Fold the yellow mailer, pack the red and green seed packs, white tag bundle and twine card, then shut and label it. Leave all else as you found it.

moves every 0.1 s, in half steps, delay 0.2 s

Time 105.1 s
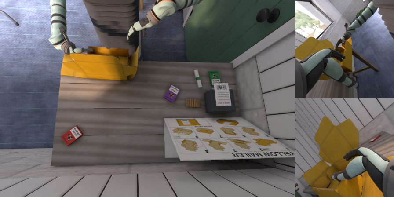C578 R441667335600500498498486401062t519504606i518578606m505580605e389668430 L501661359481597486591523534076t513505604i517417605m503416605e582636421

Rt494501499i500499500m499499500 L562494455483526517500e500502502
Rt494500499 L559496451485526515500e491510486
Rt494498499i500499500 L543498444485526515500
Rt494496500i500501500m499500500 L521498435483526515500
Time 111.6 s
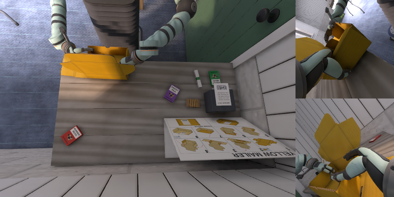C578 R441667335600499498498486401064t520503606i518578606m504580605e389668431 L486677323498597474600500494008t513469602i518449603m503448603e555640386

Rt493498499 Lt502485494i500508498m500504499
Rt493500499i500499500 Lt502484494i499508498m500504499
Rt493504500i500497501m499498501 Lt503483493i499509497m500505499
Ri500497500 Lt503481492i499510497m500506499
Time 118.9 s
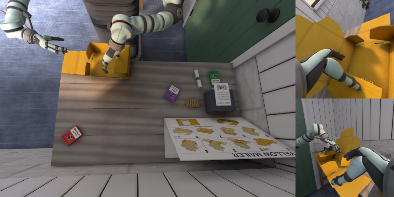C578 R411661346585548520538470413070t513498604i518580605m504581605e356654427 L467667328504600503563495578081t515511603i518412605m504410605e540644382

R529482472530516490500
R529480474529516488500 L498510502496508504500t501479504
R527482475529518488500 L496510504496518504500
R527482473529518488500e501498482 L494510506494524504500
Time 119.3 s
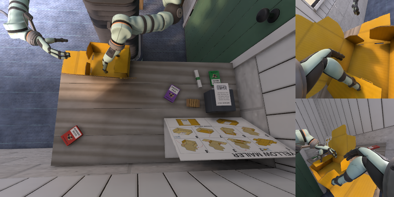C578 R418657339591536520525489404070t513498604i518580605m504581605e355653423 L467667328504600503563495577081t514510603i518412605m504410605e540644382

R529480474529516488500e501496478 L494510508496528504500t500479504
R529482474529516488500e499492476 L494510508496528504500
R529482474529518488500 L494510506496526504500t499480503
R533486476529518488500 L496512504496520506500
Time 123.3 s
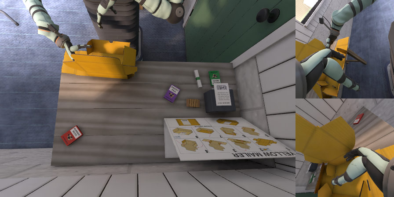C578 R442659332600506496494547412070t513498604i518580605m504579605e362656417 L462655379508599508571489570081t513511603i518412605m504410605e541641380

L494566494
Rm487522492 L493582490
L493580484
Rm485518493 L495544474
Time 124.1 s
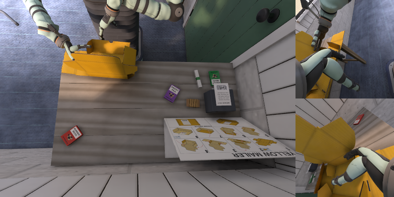C578 R442659332600505496494545411073t513498604i518580605m505586605e363656418 L460671374508599508571489570081t513511603i518412605m505413606e543648388

R498528502474498495500m485511495 L500496462m497496499
R498528500474500495500m485508496 L500498462m497496499
R498526502476500495500m486505497 L498500466m498496499
R498524504476500495500m486502498 L499500480m498496499
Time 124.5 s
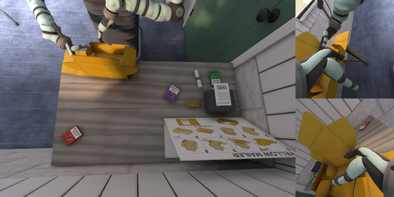C578 R442662333600504497496521402075t513498604i518580605m504591603e366660423 L459669367507599508570489570081t513511603i518412605m504412605e543645385

R498522504474500493500m487499499
R498522502474502493500m488497500
R498522502476502495500m490495501 L502498500
R498516500486502497500m491493501 L523494517m499497500
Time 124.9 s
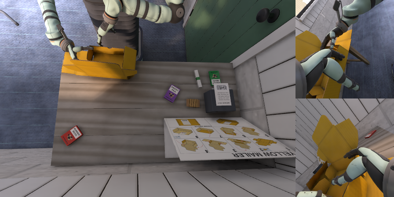C578 R442665334600501496496495400076t513498604i518580605m501592603e380666429 L459670363508599508570489570081t513511603i518412605m503411605e543645384

R498512500t499500500m492492501 L546488534500500500500t500493501i500503500m500501500
Rt496500500m495492501 L560480531494508502500t500490502i500505501m501510501
Rt495500500m495493500 L567474518488516503500t500491501m501512500
Rt494500500m496495500 L567472510484522503500i500501499m501505500
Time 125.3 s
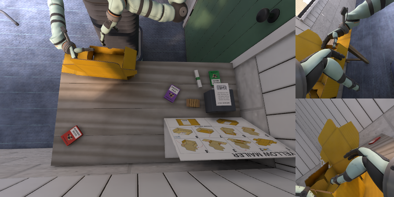C578 R442666334600500495495483402072t516498605i518580605m499585605e385667430 L466668368507600507571490570081t513507604i518415605m502409605e552644389

Rt493500500m496497500 L562474505482526503500i500498499m501505500
R498508500m497498500 L558476493480528503500i500497498
Rt492500499 L555480479478528503500i500497498m500503500
Rt492500499m498500499 L550484467480528503500i500497498
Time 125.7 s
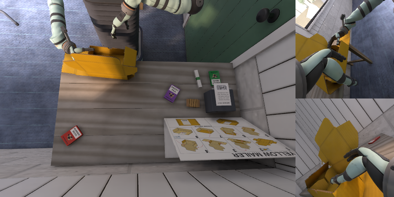C578 R442666334600500495495484401069t516498605i518580605m500579606e385667430 L482661368503599490584503554067t513500604i517421607m504420605e570636398

Rm497500499 L546488459480528505500t500494501i500495499m500501500
Rt491499499 L542488456478528505500t500500501i501493498m499500500
Rt491498499m497501500 L542488454478528505500t500501500i501497498m500499500
Rt490498498 L541490452478528505500i500499499m500499500
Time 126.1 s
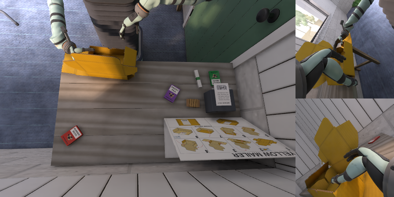C578 R442666334600500495495485401068t515499605i518580605m501579605e385667430 L493658359496596474593513533066t513498605i517418606m503421605e583624406

Rm498502500 L539490452478528503500i500500499
Rt489498498 L531492446478526503500i500498499e510474501
Rm499501500 L521496441478526505500i500497498e500496494
Rt489496498 L507500440476528505500t500497500i500494498m500501500
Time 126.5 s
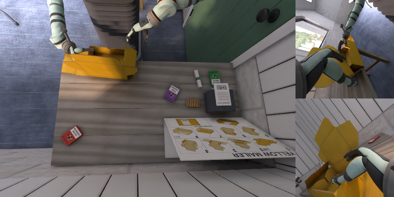C578 R442666334600500495495486401068t515500604i518580605m501581605e384667430 L500656349487592462597519513067t513500605i517421607m503420605e588615408

Rm499500500 L495504438478528505500t501485501i500501500m500505500
Rt488496498 L487508437484520503500t501474499i500510502m500509500
Rt488496498 L482506435488512501500t501473497i500514501m500510499
Rt487496498 L486504455492506500500t499512499i501494497m500496500
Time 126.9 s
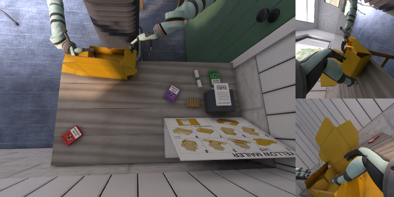C578 R442666334600500494495486401069t514499604i518580605m503582605e384667430 L501658333474583452596524489052t513489605i517425608m503425605e583621403

Rt487496498 L493502478t499521500i500490497
Rm499499500 L498498494498500498500i500490497
Rt487497498m499498501 L498498500i500497499
hold
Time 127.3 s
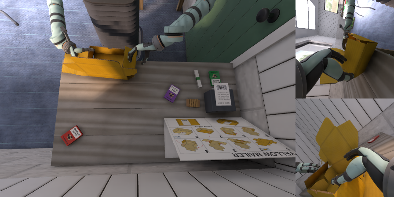C578 R442666334600500494494487401071t514497604i518580605m503582605e384667430 L499658326472582450596524485060t513494605i518422606m503422605e579624398

Rt486498498
Rm498498500
Rt486499498 L498500500
R496508504t492501500i500499501m499500500 L492510494500502500500
Rt497508501i500495501m499498500 L481518491t500499500i500501500m500501500
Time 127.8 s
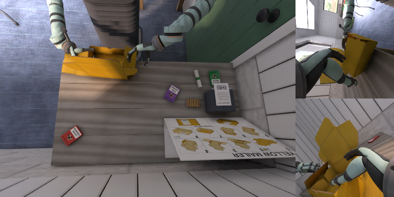C578 R442666334600500494494487401072t514496605i518580605m504581606e384667430 L499659326472582449596523485067t512500604i518421605m503421605e579624398

Rt499513501i500492501m500496500 L464514496498498494500
R498506502t498521501i500487501m499493500 L450508501497494490500m500501500
Rt498525499i500486500m499492500 L444510503497492488500t500499500i500501500m500501500
R498502502t497514499i500494500 L448518505499492488500
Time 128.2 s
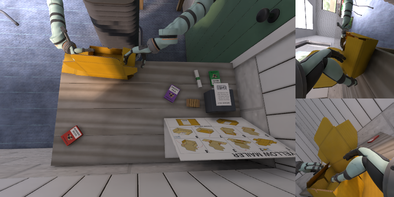C578 R442667334600500495495486401057t517507606i518573606m505579605e384667431 L492662325476582448597520486065t512499604i518422605m503422605e575626394

Rt497500499i500502500m498498500 L462526504505494490500i500501500
Rt497490500i500508500m498502500 L478530503514496491500t500498500i500502500m500502500
Rt497487500i500509500m498503500 L490534499520498493500t500493501i500504501
Rt496487500i500507499m499503500 L496534496524502493500t501484500i500510501m500505500
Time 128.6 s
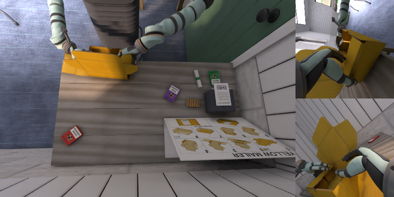C578 R442667334600500495495486401042t517517606i518569607m505575605e385667431 L484668326485586451599512491063t513499604i518423605m503423605e569628388

Rt495489499i500506499m499502500 L498530498524504493500t501476498i500515499m500508499
Rt495490499 L500526498522502491500t501486499i500509500m500505500
Ri500503500m499501500 L496526498519498489500t501489498i500509498m500508499
Rt494493499i500502500 L492524498517496489500t501489497i500510498m500509499
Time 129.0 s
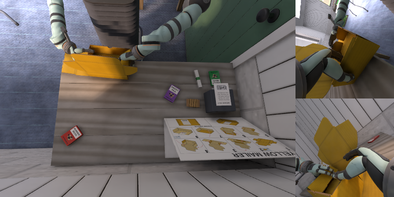C578 R442667334600500495495486401059t519507606i518577606m505579605e385667431 L484676325491595469599507492038t513483604i518435606m503430605e564627383

Rt494493499 L494514500510498493500t502487497m500509499
Ri500501500 L500504502t502485497i500507499m500507500
Rm498500500 L504498502t503485497i500506500m500506500
L504498502500500500500t503484496i500507499m500505499
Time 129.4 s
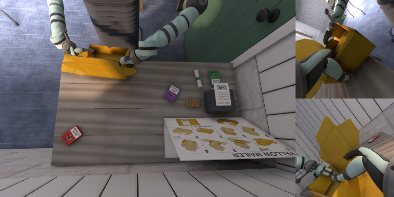C578 R442667334600500495495486401064t519503605i518579606m505580605e384667431 L484679325495597475600503493024t512477603i518443604m503440604e561626380

L502498502t503484496i500509498m500506499
L502498504t503484495i500510497m500505499
L500496504t503484495i500509498m500505500
Rt494496500 L498494502t503484494i499508497m500505499
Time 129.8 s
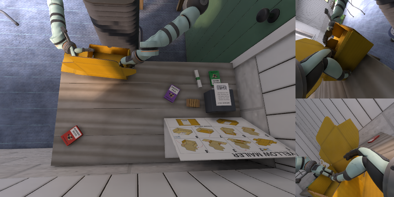C578 R442667334600500495495486401065t519503605i518580606m505581605e384667431 L486679325496597475600503493010t512470602i518449603m504446603e562626381

L498494502t503483494i499509497m500505499
L498494502t504482493i499511496m500505499
Rt494498499 L500494502t504482493m500505499
Rt494503500i500497500m498498500 L500492502t504481492i500512496m500505499
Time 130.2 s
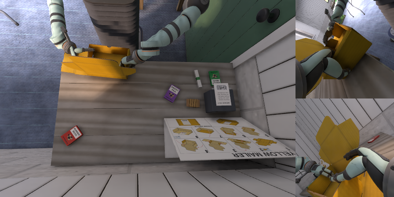C578 R442667334600500495495486401067t519501606i518580606m505581605e384667431 L486679325496597475600503493005t512467602i517451603m503450603e563626381

Rt494508500i500494500m498497500 L500492502t504480491i500514495m500507497
Rm498496500 Lt504479490i499515494m501508497
Rt494502500i500499500m498498500 L500496502t505478489i499517493m501509496
Rt494498499i500502500m498499500 Lt505477489m501510496
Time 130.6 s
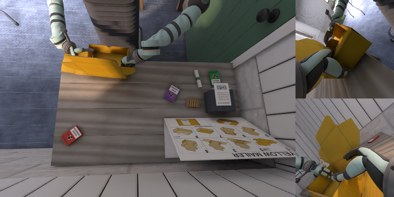C578 R442667335600500495495486401059t519506606i518575606m505580605e384667431 L486678325495597475600503493004t512466602i518450604m503449604e563626381

Rt494496499i500503500 Lt505476488i499518492m500511495
Rt494496500i500503500m498500501 L500498500t504475487i496519491
Rt494496500 Lt503473486m500511495
Rt494496500i500502500m498500500 Lt503472485i493519491
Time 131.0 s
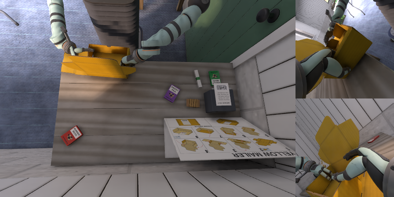C578 R442667334600500495495486401062t519504605i518577606m505580605e384667431 L486678325495597475600503493003t515467603i523452604m504451604e563626381

Lt504472484i497520490m501512494
Rt494497499
Rt494498499 Lt505472483i498522489m500513493
Rt494499499 L502496500
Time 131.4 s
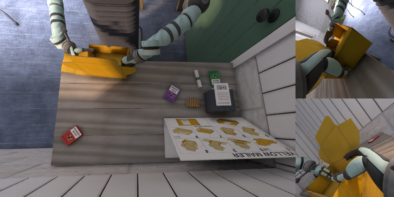C578 R442667334600500495495486401065t519502605i518579606m505580605e384667431 L486678325495597475600503493003t513466603i517451605m505450604e563626381

Rt494498500
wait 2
Rt494497499m498500500 L502500500498500500500
Rt494500499m498499500 L502508500484500501500t505474485i499521489
Rt494503500i500497500m498498500 L504514502470498502500
Rt494501500i500498500 L504512504464498502500t504475486i499520490
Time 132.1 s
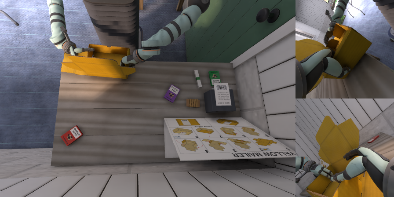C578 R442667334600500495495486401065t519502605i518579606m505580605e384667431 L486679325495596473600503493003t513466603i518451605m504450604e564627383

Rt494499500i500499500m498499500 L504514506464500502500
Rt494497500i500501500 L504516504464500502500t505476487i499519491m500513492
Rt494496499i500502499m498500500 L504516504466500500500
L504520502478500499500t504474486m500509496
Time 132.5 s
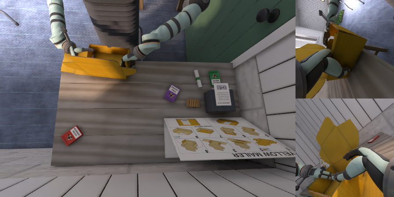C578 R442667335600500495495486401062t519504606i518577606m505580605e385667431 L486680325493585448600503492003t512466602i517451604m504450604e568632391

Rt495497499i500502500
hold
hold
Rt494496499
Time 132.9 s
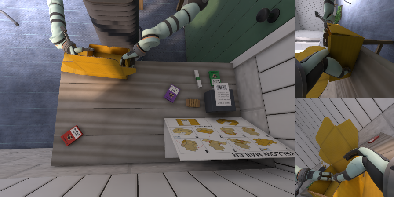C578 R442667335600500495495486401065t518503605i518580605m505580605e385667430 L486679325494581441600502493003t513467603i520452604m503451604e568634392

hold
L506522500t503479490i497513494m501507497
Lt501493497i499505498m500502499
Lt500501500i500499500m500499500
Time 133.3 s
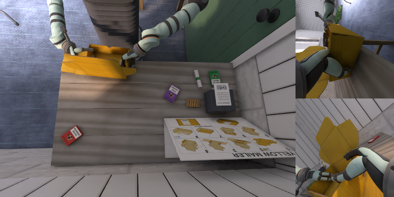C578 R442667335600500495495486401065t519503605i518580606m505580605e385667430 L486679325494581442600502493003t513467603i520452604m503450604e568634392

Lt500501500i501499500
Lt500502500i500498500m500498500
Lt500502500i500498500m500498500
Lt500506500i500495500m500495500
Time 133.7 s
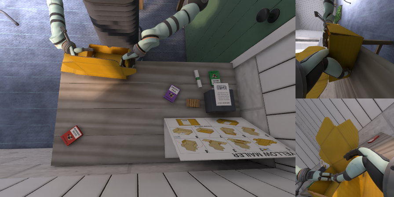C578 R441667335600500495495486401065t519502605i518580606m505580605e384667430 L486680325494581441600502493008t513470603i520450605m503449605e568634392

L506518502t500507501i499495500m500496500
hold
Li498498501
L506518502
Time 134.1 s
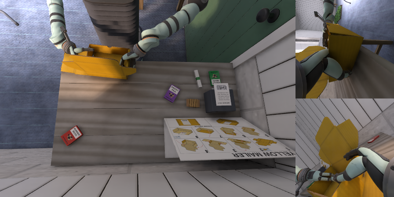C578 R441667335600500495495486401065t519502605i518580606m505580605e384667430 L486680325494581441600502493019t512476604i519445605m503444605e568634393

L506520502
hold
L506520502
hold
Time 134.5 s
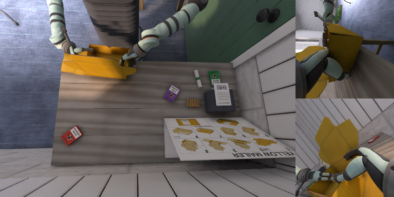C578 R441667335600500495495486401065t519502605i518580606m505580605e384667430 L486680325494581441600502493021t512477604i518444606m503444605e567635393

hold
L502508502506504500500t500506501i500494500m500494501
L500492500520506499500t500507501i500493500m500493501
L496462498526504501500t500507500
L494434502528500500500t500501500i499500500m500499500
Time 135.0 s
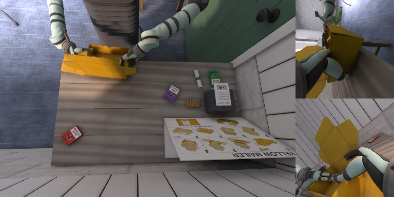C578 R442667334600500495495486401065t519502605i518580606m505580605e384667430 L486680325494586449600502492028t512481605i518440606m503440605e567631389

L490428505524490503500t500505500i500496500m500496500
L488432505518482507500t500505500i500495500m500495500
L492454502510486505500
R498504504500500498500 L496478502504494504500
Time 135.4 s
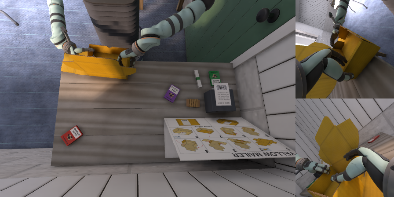C578 R442667334600500495495486401065t518502605i518580606m505579605e384667431 L485666326495594466600505500038t512486605i518435606m503435606e568621382

L500492500502498502500
hold
hold
hold
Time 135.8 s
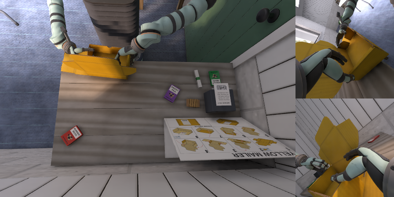C578 R442667334600499495495486401065t518502605i518580606m505579605e384667431 L484663326494595468600507503043t512488605i518433606m503433606e568619382

hold
L498500502
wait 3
R498482502 L486498505504486502500t501505500i500496500m500496500
R496460502 L474496507510474503500t501510500i500490500m500490500
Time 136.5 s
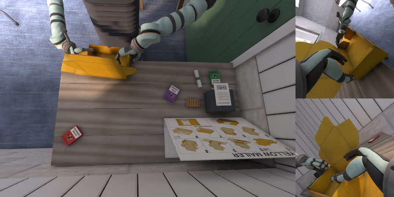C578 R442667334600499495495486401065t518502605i518580606m505579605e384667431 L484663326494595468600507503043t512488605i518433606m503433606e568620382

R484442503t497497500i500501500m500501501 L472492509512472505500t500515500i500485500m500485500
R468438508498500500500t499497500i500502500m500502500 L472492509510470505500t500517499i500484499m500482499
R449458517494498502500t500492499i500508499m500508500 L472494509510470503500t500514498i500487498m500486499
R435484522490494507500t500491499i500508499m500509500 L472496509512470503500
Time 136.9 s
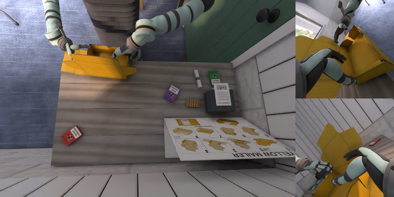C578 R438656335600500495495486401070t513498605i518581606m503581605e376665431 L479663328497597475596509525072t513503605i518418606m503419606e565621380

R439496521483490513500 L472498509512470503500
R451502519477488517500 L474502509510470503500
R461508518475486519500 L478510507510470505500
R467514522473486519500 L482516505512472505500
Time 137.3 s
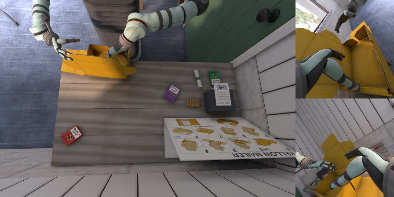C578 R425655339600509501503474403081t513490603i518588605m503589606e369662433 L473663330500599484588508547081t513510603i518411604m503410605e560624378

R473520523473486521500 L488520505512472503500
R475522523475486521500 L492524504510470503500
R475524523475486521500 L496524502510470503500
R477526523475486521500 L498528500510472503500
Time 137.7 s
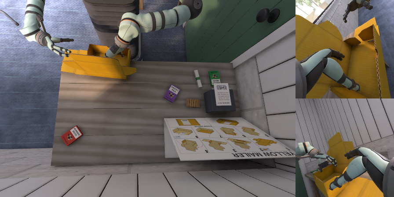C578 R418660344596526507518457412081t513489603i518588605m503590605e367661433 L469668331499600493574506566081t513511603i518411604m503410605e555630378

R479526523475486521500 L498550500506482504500
R477524525475486521500 L498570502502494502500
R477526525475486521500 L498560504
R477526525475486521500 L500536502
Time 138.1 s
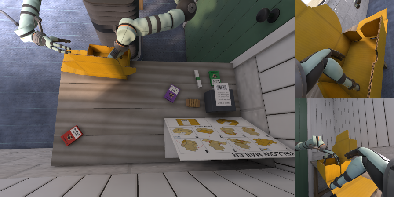C578 R413667350590543510535445424081t513489603i518588605m503590605e364660434 L469679331498600498564503576081t513511603i518411604m503410605e552637381

R477526525475486521500 L502520504
R479526523475486521500 Lm501499501
R479526519475488521500 Lt501498501
R479526521475488521500
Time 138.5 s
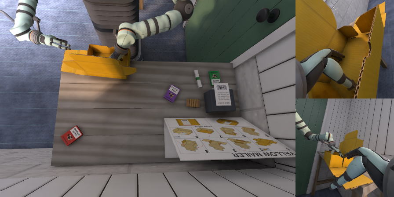C578 R407674355580559509552438441081t513489603i518588605m503590605e362658435 L468682331498600498564503576081t512512602i518411604m502410604e551638382

R479526523475486521500 Lt502498501m502499501
R477526523475486521500
R477526523475486521500 Lt502497501m502499502
R479524523475486521500
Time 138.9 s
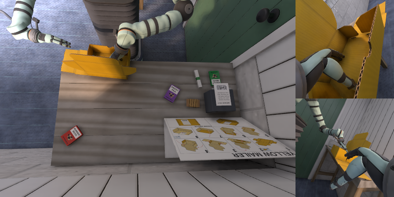C578 R402681360569572503567438459081t513489603i518588605m503590605e360657437 L468682331498600497564503577081t512512603i518411604m503411604e551638382

R479524525475486521500 Lm502499502
R479528525477488521500
R481542517481490517500 L502520502m502499501
R484554507487492513500
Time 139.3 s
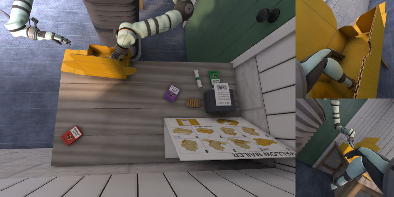C578 R396688366557582494580444478081t513489603i518588605m503590605e360657441 L468682331498600497564504577081t512511603i518411604m503410606e551638382

R494548470e520514463
R504534434e522514429 Lt502497500
R504514432500500502500 Lt502496500
R499498446 Lm502499500
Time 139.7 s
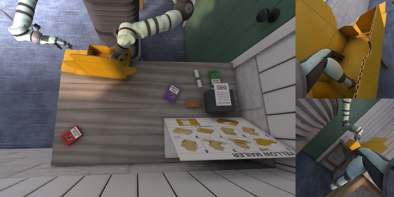C578 R394698360553584491583446484081t513489603i518588605m503590605e364659433 L468682331498600497564504577081t512511603i518411604m503411606e551638382

R498494468 Lt502494501
R499496486 Lt502494501
R500498494 Lt502492502
hold
